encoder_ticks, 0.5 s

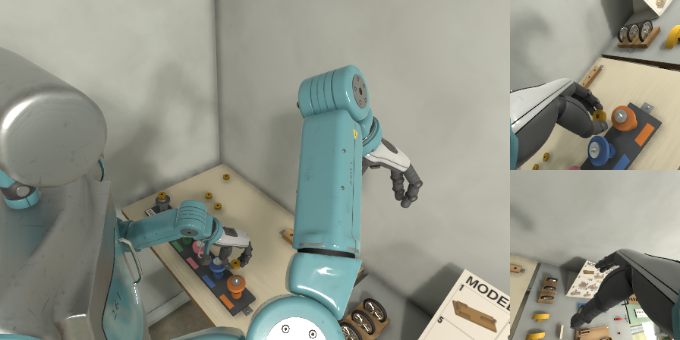R joints 102 6 -55 75 51 -108 53, 552 -30 1295, 0 0 -100, 100 0 0, 96, tips 15 -12 123, 21 106 124, 4 106 125. L joints -2 13 -20 134 -13 -94 34, 368 201 906, 0 1 -100, -97 -25 0, 19, tips 16 -28 124, 24 -63 125, 6 -63 125. Torso joints 371. Base. Camera 261 -415 1670, 19 79 -59, 98 -22 3
3209,2113,1422,2898,2632,816,2653,96,15,-12,123,21,106,124,4,106,125,2023,2192,1826,3577,1901,982,2432,19,16,-28,124,24,-63,125,6,-63,125,371,0,0,2048

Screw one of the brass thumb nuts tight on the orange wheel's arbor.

3209,2114,1422,2899,2632,816,2653,96,15,-12,123,21,106,124,4,106,125,2044,2194,1744,3559,1871,968,2487,5,16,-37,122,23,-59,124,6,-58,123,371,0,0,2048
